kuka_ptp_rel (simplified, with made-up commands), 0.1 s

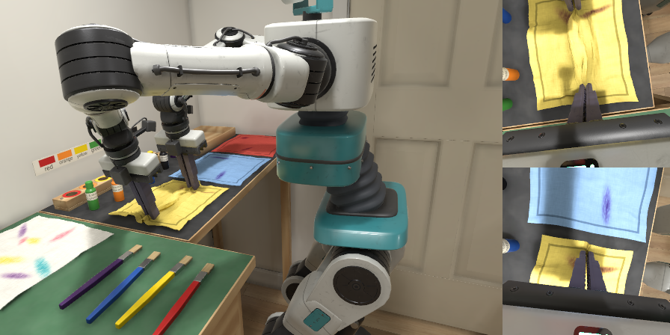R joints 101 -9 -115 80 -75 80 -4, 399 38 16, -1 -23 -97, -100 5 0, 4. L joints 106 59 -123 112 104 -57 -49, 409 220 16, -1 -29 -96, -100 6 -1, 2. Torso joints 311. Base. Camera -101 837 397, 35 -87 -34, -93 -35 -5

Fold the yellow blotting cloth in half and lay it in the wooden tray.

R: PTP_REL {A1 0.10, A2 0.04, A3 0.07, A4 0.07, A5 0.05, A6 0.07, A7 0.02}
R: GRIP(0.0)
L: GRIP(0.0)
